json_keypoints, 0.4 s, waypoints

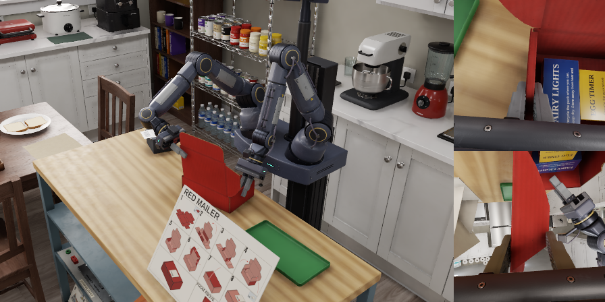R 559 -8 191, -18 92 -34, -98 -19 0, 44. L 446 171 53, 57 12 -82, 19 -98 0, 9. Base. Camera 1497 1282 1075, -58 -66 -48, -76 65 2
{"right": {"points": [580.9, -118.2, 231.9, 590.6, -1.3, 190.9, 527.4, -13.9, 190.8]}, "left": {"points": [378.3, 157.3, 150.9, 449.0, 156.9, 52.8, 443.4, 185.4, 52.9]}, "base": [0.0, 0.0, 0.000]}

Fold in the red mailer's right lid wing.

{"right": {"points": [582.9, -117.5, 231.8, 586.5, -1.5, 190.8, 533.2, -12.6, 190.9]}, "left": {"points": [378.5, 156.8, 150.4, 450.5, 148.3, 52.3, 441.9, 191.5, 52.1]}}
